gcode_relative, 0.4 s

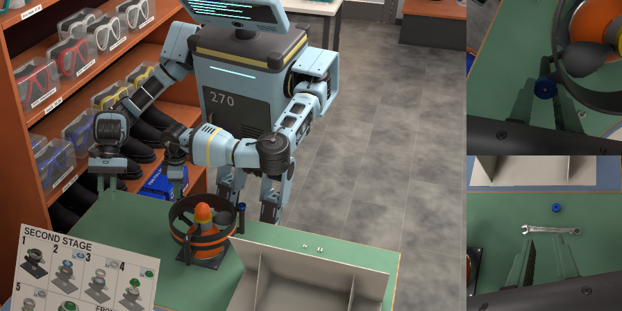R 563 -189 201, 53 27 -80, 44 -90 -1, 24. L 399 -39 169, 1 -2 -100, 85 53 0, 25. Base. Camera 1528 846 1259, -71 -43 -56, -51 86 -1

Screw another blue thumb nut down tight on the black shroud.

T2 G91 G1 X-0.1 Y-0.2 Z0.0 A0.1 B-0.1 C-49.9 S0.0
